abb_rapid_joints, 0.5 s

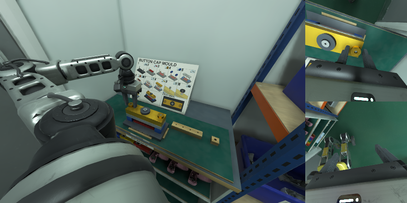R joints 150 89 -106 143 -52 114 -118, 200 -299 1053, 0 0 -100, 0 -100 0, 110. L joints 83 119 -77 125 97 -93 -140, 211 480 946, 0 0 -100, -56 83 0, 40. Torso joints 362. Base. Head 58 35. Camera 87 75 1252, 43 69 -58, 85 -53 0
T_ROB_R: MoveAbsJ [150.2,89.5,-105.9,143.2,-51.8,114.3,-117.8], vmax, fine, tool0;
T_ROB_R: g_MoveTo 110.0;
T_ROB_L: MoveAbsJ [83.1,119.3,-77.3,124.8,96.6,-93.5,-140.1], vmax, fine, tool0;
T_ROB_L: g_MoveTo 39.9;
Set_torso [361.6];
Set_base [0.0,0.0,0.0];
Set_head [58.1,35.2];

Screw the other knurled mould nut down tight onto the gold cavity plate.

T_ROB_R: MoveAbsJ [150.3,89.4,-105.9,143.1,-51.7,114.3,-117.8], vmax, fine, tool0;
T_ROB_L: MoveAbsJ [80.6,119.7,-75.7,125.1,97.2,-92.2,-71.8], vmax, fine, tool0;
Set_head [57.9,35.3];
